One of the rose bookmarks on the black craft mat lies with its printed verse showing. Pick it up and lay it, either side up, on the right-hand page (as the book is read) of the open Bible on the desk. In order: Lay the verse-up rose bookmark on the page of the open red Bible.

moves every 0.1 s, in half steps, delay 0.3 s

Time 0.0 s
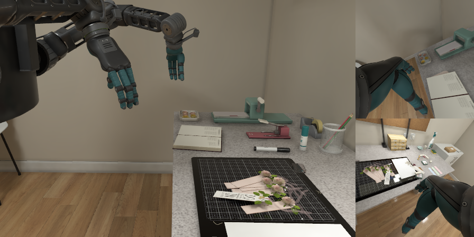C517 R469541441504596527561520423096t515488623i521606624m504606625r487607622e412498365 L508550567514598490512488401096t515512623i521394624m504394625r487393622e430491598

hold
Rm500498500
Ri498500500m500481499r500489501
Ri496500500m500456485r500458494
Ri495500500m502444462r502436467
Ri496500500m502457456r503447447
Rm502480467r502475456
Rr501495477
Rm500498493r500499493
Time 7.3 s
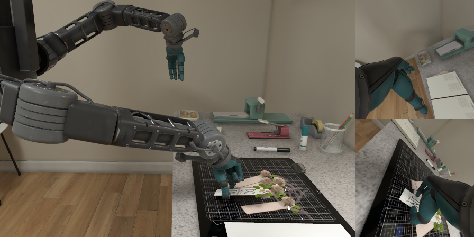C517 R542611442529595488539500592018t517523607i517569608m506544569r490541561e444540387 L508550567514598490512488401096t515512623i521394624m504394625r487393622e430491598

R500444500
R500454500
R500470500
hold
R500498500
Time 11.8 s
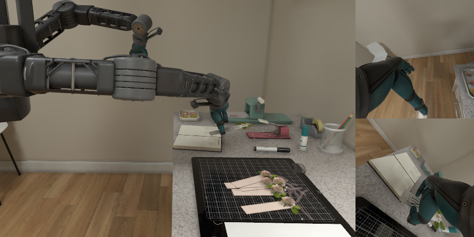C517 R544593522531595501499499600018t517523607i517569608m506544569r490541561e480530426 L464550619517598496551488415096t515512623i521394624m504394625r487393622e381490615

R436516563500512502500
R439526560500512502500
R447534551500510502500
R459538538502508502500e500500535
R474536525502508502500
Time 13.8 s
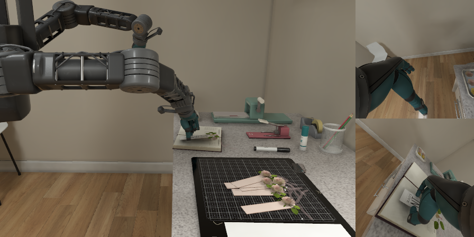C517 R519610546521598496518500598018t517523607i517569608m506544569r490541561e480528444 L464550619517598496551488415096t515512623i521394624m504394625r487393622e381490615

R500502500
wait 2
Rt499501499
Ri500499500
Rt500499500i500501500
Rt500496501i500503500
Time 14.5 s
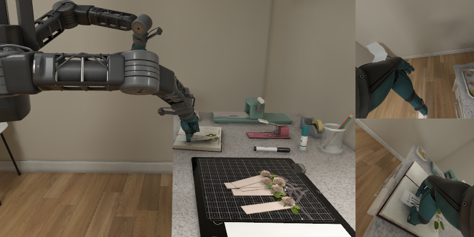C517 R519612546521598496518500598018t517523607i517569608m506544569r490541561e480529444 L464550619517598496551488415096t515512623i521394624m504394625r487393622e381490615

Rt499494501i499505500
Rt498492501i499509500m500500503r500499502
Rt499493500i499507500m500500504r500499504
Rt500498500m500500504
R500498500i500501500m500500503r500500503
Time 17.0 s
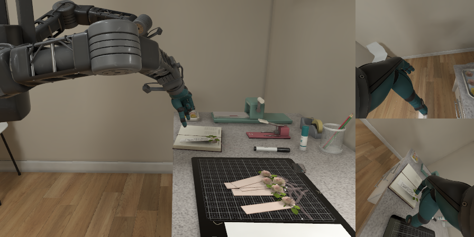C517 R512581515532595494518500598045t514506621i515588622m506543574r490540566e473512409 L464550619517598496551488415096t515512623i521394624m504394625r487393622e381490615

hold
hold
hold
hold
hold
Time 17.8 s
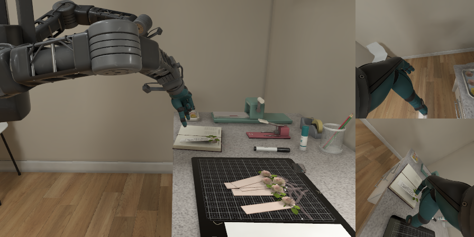C517 R512581515532594494518500598045t514506621i515588622m506543574r490540566e473512409 L464550619517598496551488415096t515512623i521394624m504394625r487393622e381490615

done
